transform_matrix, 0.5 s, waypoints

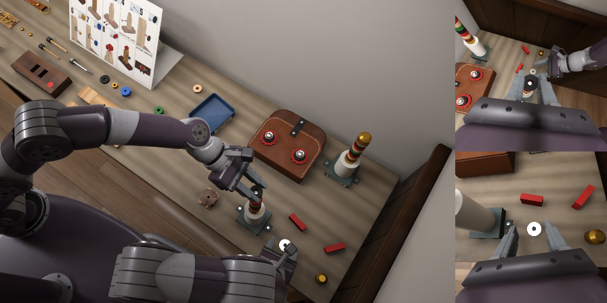R 301 -433 51, 68 -1 -73, -1 -100 1, 55. L 351 -321 273, -3 -71 -70, -100 5 -1, 29. Base. Camera 99 -408 1104, 35 22 -91, 45 -89 -4
right matrix: 0.734 -0.014 0.679 0.301 -0.007 -1.000 -0.014 -0.433 0.680 0.005 -0.734 0.051; gripper: 0.055
left matrix: -0.044 -0.999 -0.032 0.351 -0.698 0.053 -0.714 -0.321 0.715 -0.009 -0.699 0.273; gripper: 0.029
base: 0.000 0.000 0.000

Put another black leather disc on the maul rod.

left matrix: -0.044 -0.999 -0.032 0.351 -0.698 0.053 -0.714 -0.322 0.715 -0.009 -0.699 0.262; gripper: 0.019
